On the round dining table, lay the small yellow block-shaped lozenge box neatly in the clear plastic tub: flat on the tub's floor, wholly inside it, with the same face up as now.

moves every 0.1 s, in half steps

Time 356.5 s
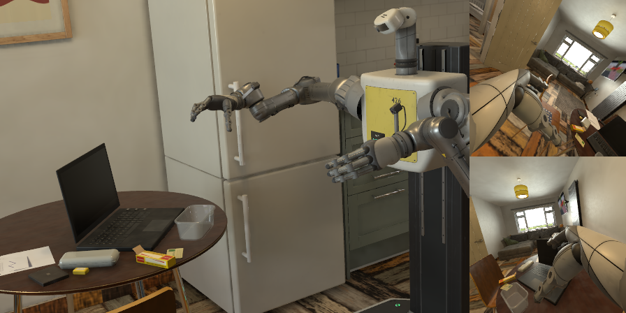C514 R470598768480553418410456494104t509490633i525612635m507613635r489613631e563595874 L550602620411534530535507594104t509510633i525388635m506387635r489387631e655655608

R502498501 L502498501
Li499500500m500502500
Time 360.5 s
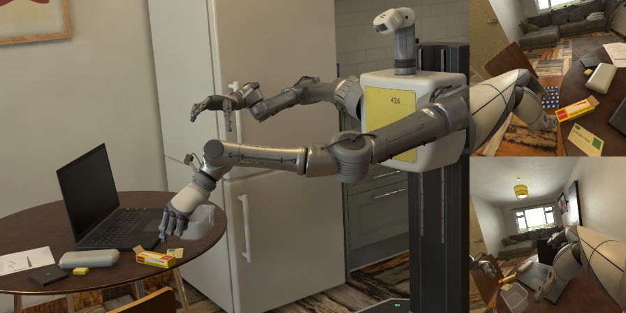C514 R470598768480553418410456494104t509490633i525612635m507613635r489613631e563594874 L444646637468593520554500584028t514480634i516419636m506453580r489456572e560601629

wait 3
L506496500
L507496498
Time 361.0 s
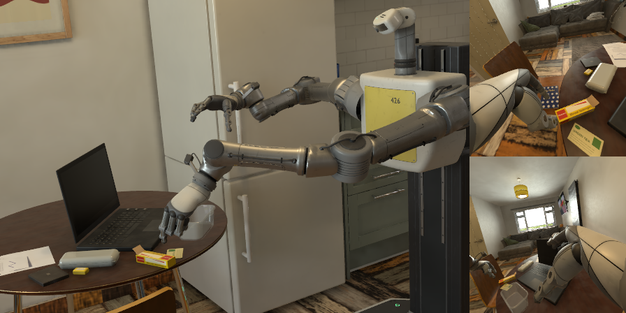C514 R470598768480553418410456494104t509490633i525612635m507613635r489613631e563594874 L444646637468593520554500584028t514480634i516419636m506453580r489456572e560601629

hold
hold
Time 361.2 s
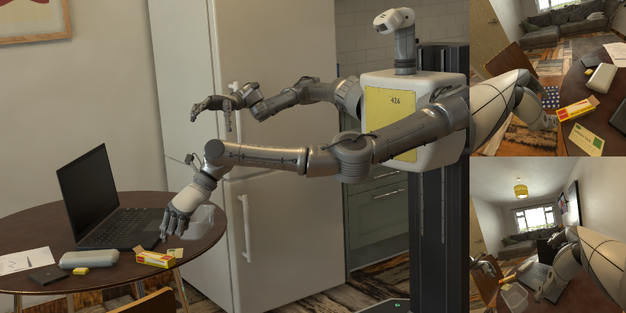C514 R470598768480553418410456494104t509490633i525612635m507613635r489613631e563594874 L444646637468593520554500584028t514480634i516419636m506453580r489456572e560601628

hold
L496506505
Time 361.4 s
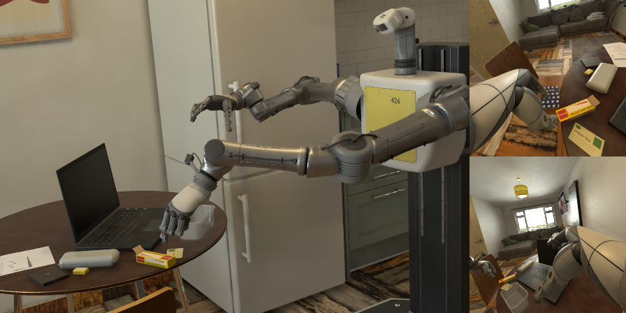C514 R470598768480553418410456494104t509490633i525612635m507613635r489613631e563594874 L444646637468593520554500584028t514480634i516419636m506453580r489456572e560601628

L489518509
L483534513
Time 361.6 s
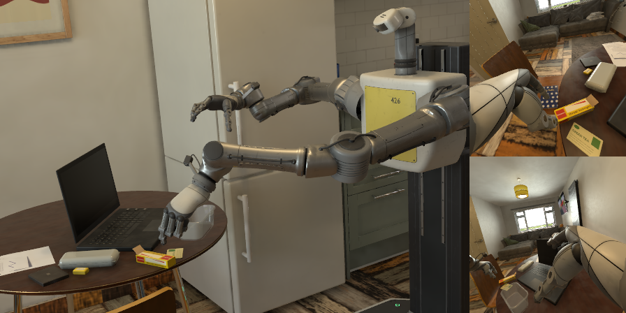C514 R470598768480553418410456494104t509490633i525612635m507613635r489613631e563594874 L443648638468593520554500584028t514480634i516419636m506453580r489456572e559601630

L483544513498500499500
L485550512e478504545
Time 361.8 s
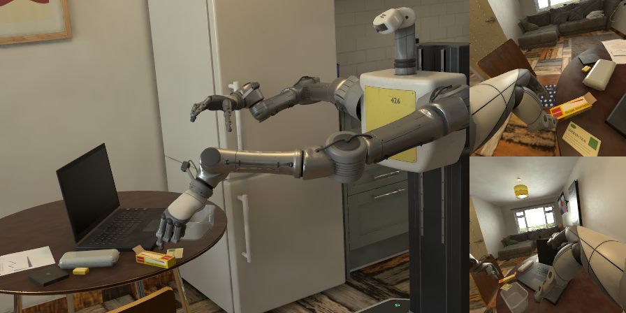C514 R470598768480553418410456494104t509490633i525612635m507613635r489613631e563594874 L440652639469593520554500584028t514480634i516419636m506453580r489456572e557602634

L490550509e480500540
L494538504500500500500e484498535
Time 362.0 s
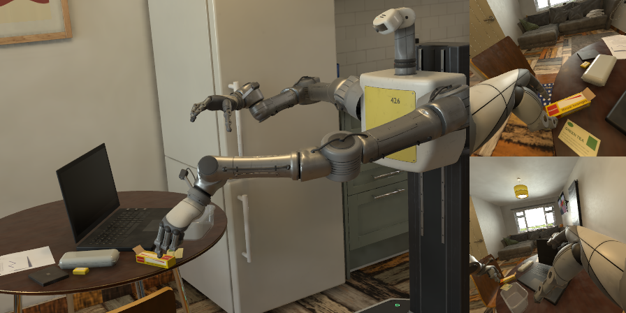C514 R470598768480553418410456494104t509490633i525612635m507613635r489613631e563594874 L439657640469593520554500584028t514480634i516419636m506453580r489456572e556602638

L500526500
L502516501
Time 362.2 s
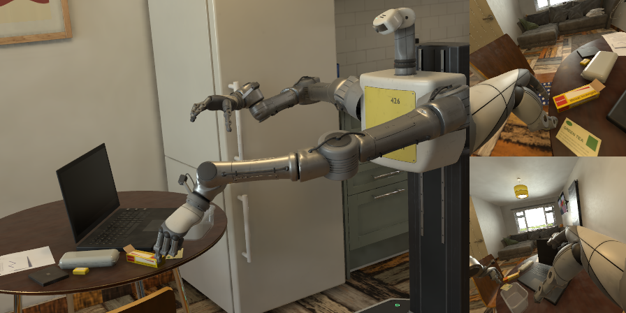C514 R470598768480553418410456494104t509490633i525612635m507613635r489613631e563594874 L438661640469593520554500584028t514480634i516419636m506453580r489456572e555602640

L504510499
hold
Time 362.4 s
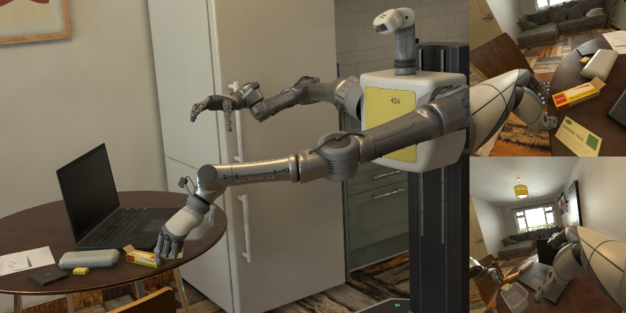C514 R470598768480553418410456494104t509490633i525612635m507613635r489613631e563594874 L438663640469593520554500584028t514480634i516419636m506453580r489456572e555603641

L504498499
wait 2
L499498497499500502500
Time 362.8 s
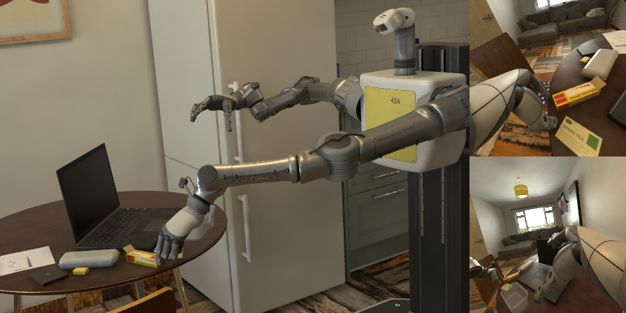C514 R470598768480553418410456494104t509490633i525612635m507613635r489613631e563594874 L438663640469593520554500584028t514480634i516419636m506453580r489456572e555603641

L496498494501502504500
L491498497501502509500
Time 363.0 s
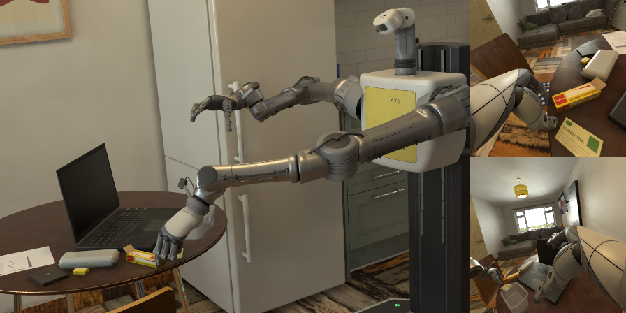C514 R470598768480553418410456494104t509490633i525612635m507613635r489613631e563594874 L437663640468593520555501584028t514480634i516419636m506453580r489456572e554603642

L487498502502502511500
L482498509501502509500
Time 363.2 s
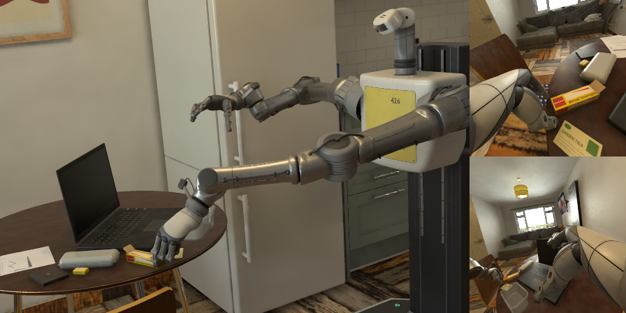C514 R470598768480553418410456494104t509490633i525612635m507613635r489613631e563594874 L436663640465591521555502583028t514480634i516419636m506453580r489456572e554603642

L484498511500502506500
L488498511
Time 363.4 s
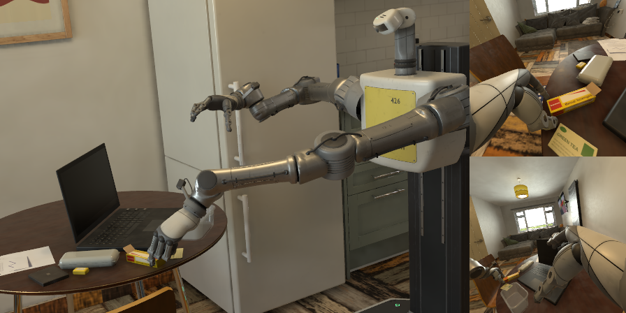C514 R470598768480553418410456494104t509490633i525612635m507613635r489613631e563594874 L433663641463591522556503583028t514480634i516419636m506453580r489456572e553603646

L496500507
L499498504
